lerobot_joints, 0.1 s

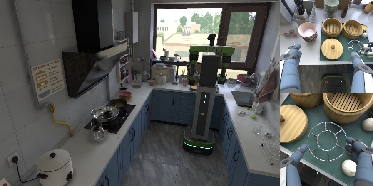R joints 2 9 84 50 -91 48, 585 -112 311, 46 27 -85, 51 -86 0, 100, tips 0 -59 146, 12 58 147, -12 58 147. L joints 11 -9 134 49 -93 77, 501 192 513, 67 -5 -74, -7 -100 0, 126, tips 0 75 145, 12 -74 147, -12 -74 147. Torso joints 768. Base. Camera -2768 220 1437, 89 26 -38, 28 -96 0
{"right_j1.pos": 1.6, "right_j2.pos": 8.6, "right_j3.pos": 83.6, "right_j4.pos": 49.6, "right_j5.pos": -91.3, "right_j6.pos": 47.7, "right_grip.pos": 79, "right_thumb_x.pos": 0.0, "right_thumb_y.pos": -59.2, "right_thumb_z.pos": 145.7, "right_index_x.pos": 11.5, "right_index_y.pos": 57.5, "right_index_z.pos": 146.7, "right_middle_x.pos": -11.5, "right_middle_y.pos": 57.7, "right_middle_z.pos": 146.9, "left_j1.pos": 11.0, "left_j2.pos": -9.1, "left_j3.pos": 134.1, "left_j4.pos": 49.2, "left_j5.pos": -93.2, "left_j6.pos": 76.8, "left_grip.pos": 100, "left_thumb_x.pos": 0.0, "left_thumb_y.pos": 75.2, "left_thumb_z.pos": 145.3, "left_index_x.pos": 11.5, "left_index_y.pos": -74.3, "left_index_z.pos": 147.0, "left_middle_x.pos": -11.5, "left_middle_y.pos": -74.4, "left_middle_z.pos": 147.1, "t1.pos": 767.8, "forward.pos": 0.0, "left.pos": 0.0, "turn_left.pos": 0.0}

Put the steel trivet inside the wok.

{"right_j1.pos": 1.0, "right_j2.pos": 9.8, "right_j3.pos": 79.3, "right_j4.pos": 49.5, "right_j5.pos": -88.7, "right_j6.pos": 45.7, "right_grip.pos": 79, "right_thumb_x.pos": 0.0, "right_thumb_y.pos": -59.5, "right_thumb_z.pos": 145.6, "right_index_x.pos": 11.5, "right_index_y.pos": 57.8, "right_index_z.pos": 146.7, "right_middle_x.pos": -11.5, "right_middle_y.pos": 58.1, "right_middle_z.pos": 146.8, "left_j1.pos": 11.0, "left_j2.pos": -9.0, "left_j3.pos": 134.1, "left_j4.pos": 49.2, "left_j5.pos": -93.2, "left_j6.pos": 76.8, "left_grip.pos": 100, "left_thumb_x.pos": 0.0, "left_thumb_y.pos": 75.2, "left_thumb_z.pos": 145.2, "left_index_x.pos": 11.5, "left_index_y.pos": -74.2, "left_index_z.pos": 147.1, "left_middle_x.pos": -11.5, "left_middle_y.pos": -74.5, "left_middle_z.pos": 147.0, "t1.pos": 767.8, "forward.pos": 0.1, "left.pos": 0.0, "turn_left.pos": 0.0}
